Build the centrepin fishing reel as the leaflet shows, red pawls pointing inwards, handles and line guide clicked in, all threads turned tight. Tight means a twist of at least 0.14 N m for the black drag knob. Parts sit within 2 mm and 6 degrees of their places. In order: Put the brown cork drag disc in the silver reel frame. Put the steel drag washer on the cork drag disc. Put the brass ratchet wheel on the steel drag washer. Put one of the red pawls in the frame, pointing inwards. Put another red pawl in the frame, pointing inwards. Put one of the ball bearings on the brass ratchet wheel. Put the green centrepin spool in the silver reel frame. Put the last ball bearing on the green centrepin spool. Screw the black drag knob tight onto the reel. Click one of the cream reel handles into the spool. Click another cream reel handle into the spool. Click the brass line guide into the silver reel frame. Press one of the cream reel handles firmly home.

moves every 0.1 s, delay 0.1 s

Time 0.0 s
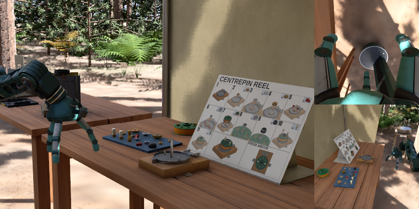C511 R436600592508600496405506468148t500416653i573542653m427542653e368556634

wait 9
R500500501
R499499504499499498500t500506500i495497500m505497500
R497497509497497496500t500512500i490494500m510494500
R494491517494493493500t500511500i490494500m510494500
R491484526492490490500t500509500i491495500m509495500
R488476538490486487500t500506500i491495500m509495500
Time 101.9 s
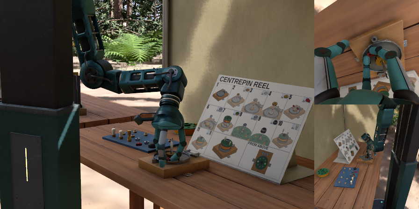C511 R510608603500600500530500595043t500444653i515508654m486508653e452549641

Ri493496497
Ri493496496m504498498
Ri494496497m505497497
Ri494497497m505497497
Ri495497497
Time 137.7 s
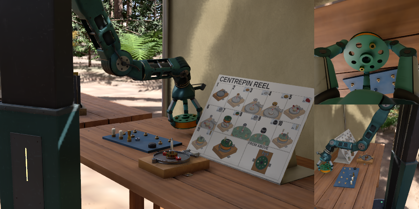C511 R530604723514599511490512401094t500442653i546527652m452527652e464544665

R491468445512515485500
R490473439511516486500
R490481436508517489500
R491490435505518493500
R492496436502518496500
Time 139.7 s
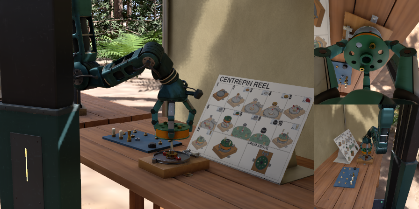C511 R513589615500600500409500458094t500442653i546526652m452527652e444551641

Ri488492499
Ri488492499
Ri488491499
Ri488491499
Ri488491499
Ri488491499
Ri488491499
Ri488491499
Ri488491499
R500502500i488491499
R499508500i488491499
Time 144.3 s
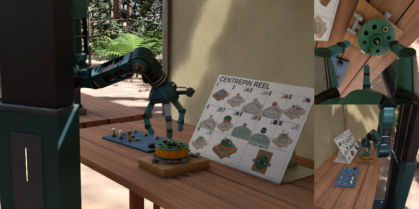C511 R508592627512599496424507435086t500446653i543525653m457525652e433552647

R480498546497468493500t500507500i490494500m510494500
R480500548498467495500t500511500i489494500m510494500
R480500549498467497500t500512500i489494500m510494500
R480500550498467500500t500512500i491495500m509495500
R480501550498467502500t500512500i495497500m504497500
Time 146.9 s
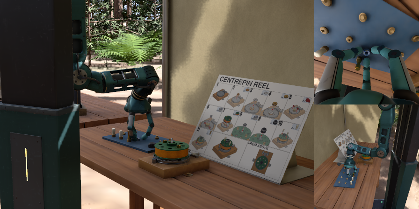C511 R483614690500600500556500417027t500480652i519511652m480511652e434552647

Rt500505500i496498500m503498500
Rt500505500i496498500m503498500
Rt500505500i496498500m503498500
Rt500505500i496498500m504498500
Rt500499500i501500500m504498500
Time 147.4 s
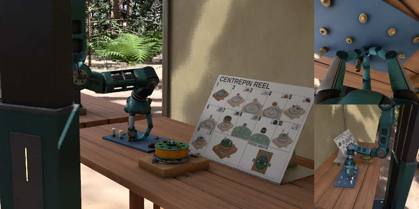C511 R483615690500600500556500417016t500486653i514508653m484509652e434552647

Rt500505497i493496496m506497497
R500499499t500511494i486492492m513493492
R500495498500501499500t500516492i481489488m517490489
R503487492502504498500t500512494i484491491m514492492
R506480485503507496500
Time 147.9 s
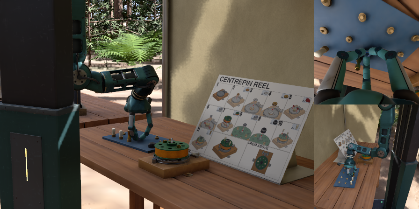C511 R484613689501600500555500417012t500488652i513508652m487508651e434552647

R509471475504511493500i484490490
R513464465505516492500t500513493i482489489m515492491
R517462454505521491500m516491491
R521464447504525491500
R523471443502527493500
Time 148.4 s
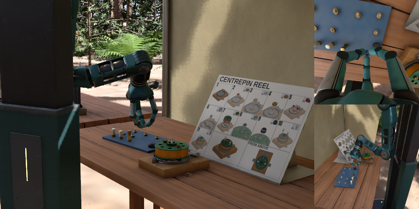C511 R490596672515599507530502405011t500488652i513508652m487508651e423551645

R525478441501529496500
R526487440500529499500
R527494439499529502500
R526498440500528506500
R525500442501527509500i481488488m515492491
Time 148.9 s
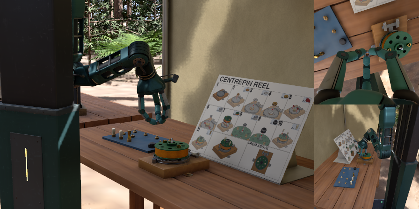C511 R503588640520598499479504402011t500488652i513508652m487508651e429551649

R523500448502524510500
R519500457502520510500
R514499469502515508500
R510499479501510506500
R505500489500506504500
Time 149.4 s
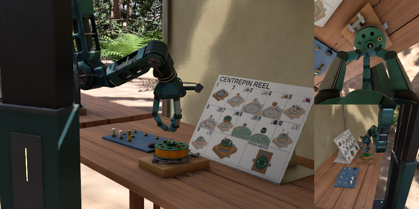C511 R512588618504600499446502416011t500488652i513507652m487508651e447550638

R502500496
R500500499
R500500500500500500500
R500500500
Ri482488488m516492491
Ri482488488m516492491
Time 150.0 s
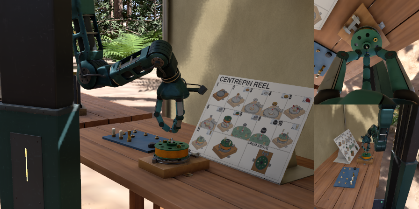C511 R513588615500600500442500419011t500488652i513507652m487508651e451549636

Rt501513493i482488488m516493491
Rt501513493i482488488m516493491
Rt501513493i482488488m516493491
R500501500t501513493i482488488m516493491
R500507501t501513493i482488488m516493491
R500513502t501513493i482488488m516493491
R500516502t501513493i482488488m516493491
R500516501t501513493i482488488m516493491
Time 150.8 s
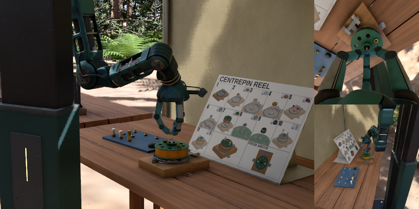C511 R513591615500600500442500419011t500488652i513507652m487508651e450549636

R500512500t501513493i482488488m516493491
R500507500t501513493i482487488m516493491
R500503500t501513493i482487488m516493491
Rt501513493i482487488m516493491
Rt501513493i482487488m516493491
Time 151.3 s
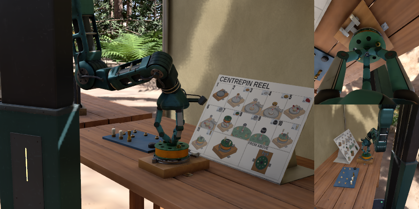C511 R513596616500600500442500419011t500488652i513507652m487508651e449550637

Rt501513493i482487488m516493491
Rt501510495i486490492m512495494
R500499500t500503498i495497497m504498498
R500497500t500499500i501500500m499500500
R499495501500499499500t500499500
R498493504499499497500t500498500i501501500m499501500
R496492510498498493500t500498500i502501500m498501500
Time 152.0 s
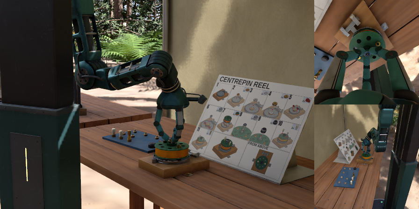C511 R513595616500600500442500418015t500486652i515508652m485508652e449550637

R493492518497495489500t500493500i505503500m495503500
R489494527496492484500t500487500i510506499m490506500
R485496536496490481500t500484500i513507498m487507500
R483498545497487483500i510506499m491505500
R482500551498485487500i504502501m495503501
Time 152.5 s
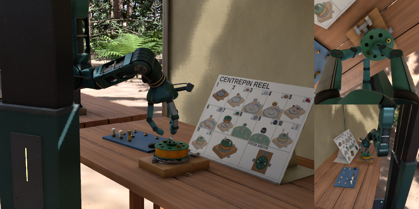C511 R510591627524597495452507413037t500474652i524514652m477513652e433552648

R482505554499484496500
R484510553500484505500
R486518548500485513500
R489524543500487519500
R492528534499490519500
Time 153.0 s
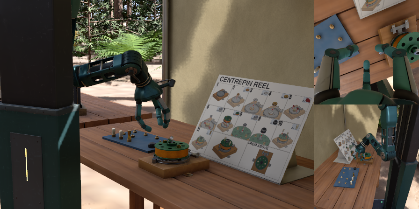C511 R501595654526596500478506403049t500468652i528516653m472516652e418550650

R494528525499493517500
R496523516499495512500
R498517509499497507500
R499510503
R499504500
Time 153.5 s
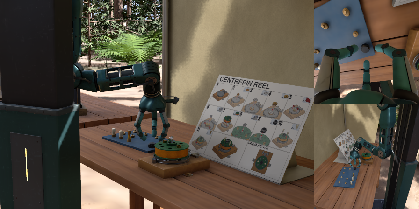C511 R498607666501600500490500401048t500468652i528516653m472516652e430551647

hold
R500500500
hold
hold
hold
R500505501t500504501i495497500m504497500
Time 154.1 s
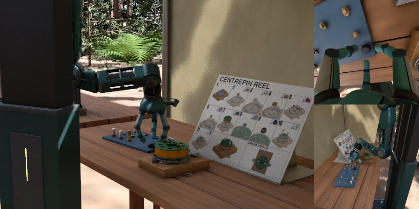C511 R497609667500600500490500400048t500468652i528516653m472516652e430551647

R500510502
R500512502t500505500i495497500m504497500
R500510501t500506500i495497500m504497500
R500507501t500506500i495497500m504497500
R500504501t500505500i495497500m504497500
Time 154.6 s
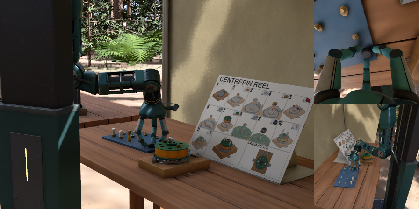C511 R498614667500600500490500400035t500475653i522513653m477513653e430551647

R500502500t500506500i495497500m505497500
Rt500506500i495497500m505497500
Rt500506500i495497500m505497500
Rt500503499i496498498m504498498
R499502500t500507496i489494494m510494494
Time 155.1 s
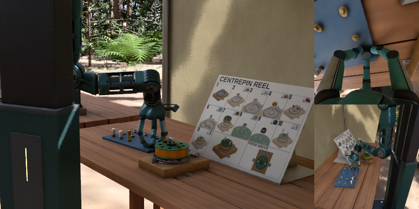C511 R498614667501600500490500400025t500481654i518510654m481511654e430551647

Rt500512494i484491491m516491491
R500499500t500513493i483490490m517490490
R500495498500501499500m517491491
R501487493501502495500t500512494
R502479488502503491500
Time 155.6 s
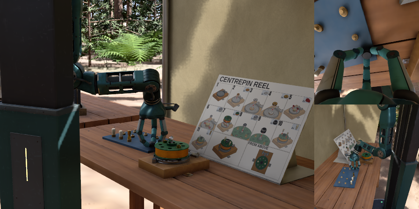C511 R498613667502600500489500401022t500482652i517510652m482510652e429551647

R505471480503506486500
R507465471502508483500
R510462461501511481500
R513464453500514483500
R517471447500516490500
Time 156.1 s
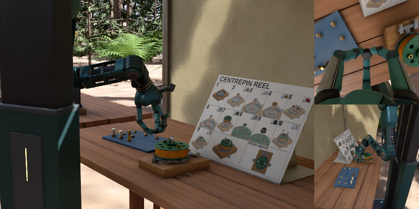C511 R502596652530595501476509403022t500482652i517510652m482510652e418550651

R519479445499516498500
R520488446500515508500
R518494450502515516500
R516497458503512519500
R512499467504509519500
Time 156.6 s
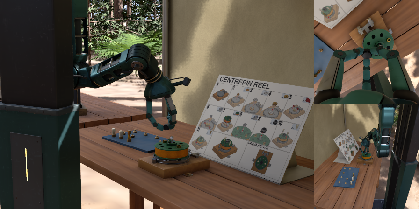C511 R511588624521598495450506414022t500482652i517510652m482510652e434552647

R508499477504507515500
R505499486503505510500
R503500494501502505500
R501500498500500502500
Rt500511495i483492491
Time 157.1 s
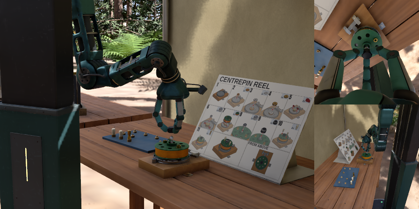C511 R513588615500600500442500419022t500482652i517510652m482510652e450549636

Ri483492491m517491492
Ri483492491m517491492
Ri483492491m517491492
Ri483492491m517491491
Ri483492491m517491491
Ri483492491m518491491
Ri483492491m518491491
Ri482492491m518491491
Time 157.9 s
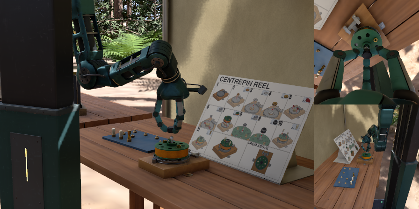C511 R513588615500600500442500419022t500482652i517510652m482510652e451549636

Ri482492491m518491491
Ri482492491m518492491
R498500501i482492491m518492491
R495501501i482492491m518492491
R494501502i482492491m518492491
R494501502i482492491m518492491
R495501501i482492491m518492491
R495502501i482492491m518492491
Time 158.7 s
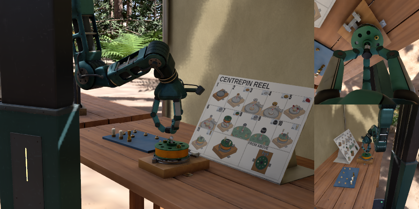C511 R511588616500600500442500419022t500482652i516510652m482510652e449550637

R495503501i482493491m518492491
R496504501i482493491m518492491
R497505501i482493491m518492491
R498505501i482493491m518492491
R501504500i482493491m518492491
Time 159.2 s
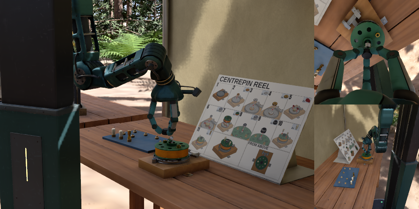C511 R509590616500600500442500419022t500482652i517510652m482510652e446550638

R504502499i482493491m518492491
R505501499i482493491m518492491
R505501499i482493491m518492491
R504501499i482493491m518492491
R504501499i482493491m518492491
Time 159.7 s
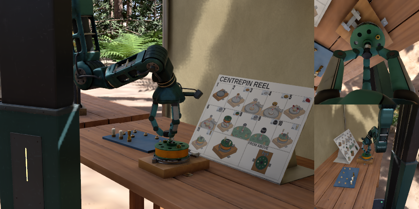C511 R510591616500600500442500419022t500482652i517510652m482510652e447550638

R504501499i482493491m518492491
R504501499i482493491m518492491
R504501499i482493491m518492491
R504500498i482493491m518492491
R503500499i482493491m518492491
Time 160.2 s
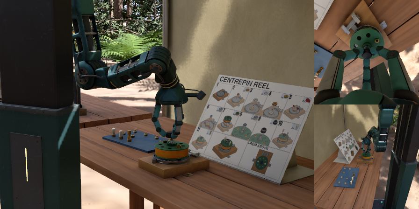C511 R513592615500600500442500419022t500482652i517510652m482510652e449550637

Ri482493491m518492491
Ri482493491m518492491
Ri482493491m518492491
Ri482494491m518492491
Ri482494491m518492491
Ri482494491m518492491
Ri481494491m519492491
Ri481494491m519492491
R500501500i481494491m519492491
R500502500i481494491m519492491
R500504500i481494491m519492491
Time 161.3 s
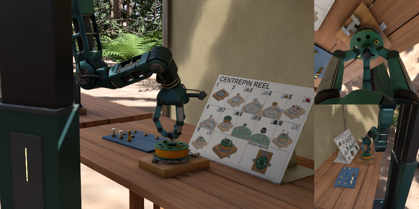C511 R513592615500600500442500419022t500482652i517510652m482510652e450550637

R500507500i481494491m519492491
R500506500i481494491m519492491
R500503500500502500500i481494491m519492491
R500501500500516500500i481494491m519493491
R500501500500534500500i481494491m518493491
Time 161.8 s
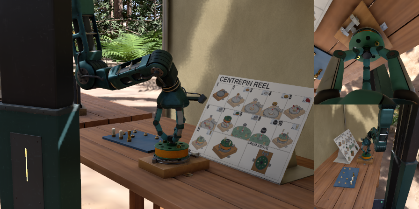C511 R513595615500600500441500419022t500482652i516510652m482510652e449550637

R500501500500545500500i481494491m518493491
R500501500500548500500i481494490m519492490
R500501501500548500500i481494491m519493491
R500501501499546500500i481494491m519493491
R501500501499531499500i481494491m518493491
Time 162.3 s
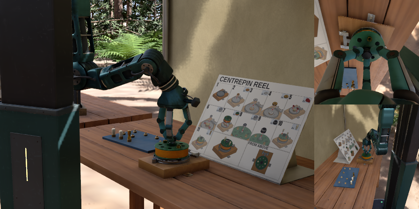C511 R513595615500600500402500482022t500482652i517510652m482510652e440551643

R501500501500513499500i481494491m519493491
Ri481494491m519493491
Ri481494491m519493491
R501501501500500500500t500509496i484494492m516494492
R501501502t500504498i493498497m507497497
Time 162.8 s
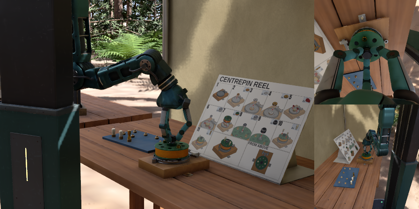C511 R513595615500600500400500510022t500482652i517510652m482510652e438552645

R500501503t500499500i501500500m499500500
R495501513t500499500
R489501525t500498500i501500500m498501500
R488501514t500499499i499500499m497502500
R493500489t500497499i500500498m495503500
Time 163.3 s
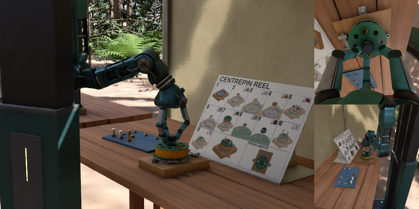C511 R511595621500600500401500510028t500479652i521512653m481511652e434552647

R496500471t500494500i503502499
R497500464499500501500t500496500i504502500
R504501477
R517500499
R527499512
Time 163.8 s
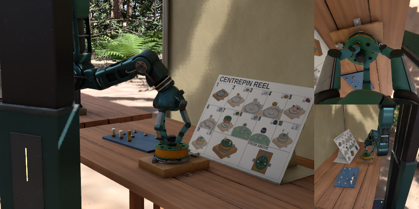C511 R511595610500600501400500510039t500472653i523513652m476514652e437552645

R532499515t500501500
R516500515m506496499
R491501516
R475500517m501499500
R468501520
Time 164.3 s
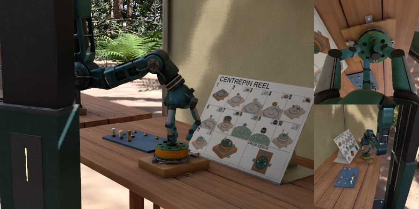C511 R518595617500600499400500510041t500473653i529516654m477513652e441551644

R477500508i492496498
R491499486
R499500471i498499500
R500501464
R505502478t500505498i501500500
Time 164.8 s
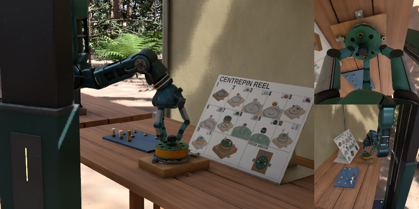C511 R510595614500600500400500509040t500469654i523513652m477513652e435552646

R516500500t500503499
R525499514t500501500
R532498516
R517500515
R492501515
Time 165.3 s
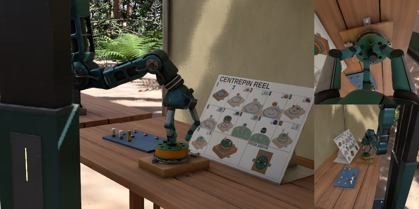C511 R519594615500600500400500510038t500473653i524514652m475514653e443551643

R475500516
R468501520
R476500508i493496498
R491500486i495497499
R500501471i498499500
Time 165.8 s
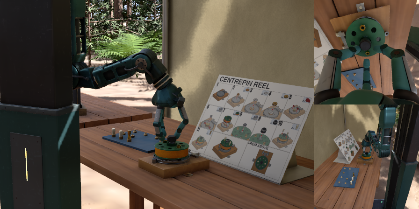C511 R509594620501600500400501510038t500473653i524514652m476514652e433552647

R500501464t500501499
R505501478t500505498i501500500
R516499500
R525499513t500501500
R532499515
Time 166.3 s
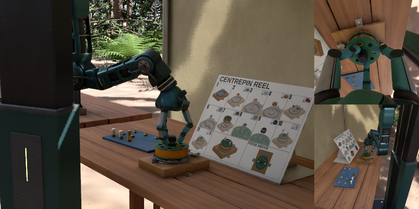C511 R513595611500600501400499509041t500473652i524514652m472516654e439551644

R517500515m506497498
R492501515t500499500m503498499
R475500517m501500500
R468500520
R476500508i493496498
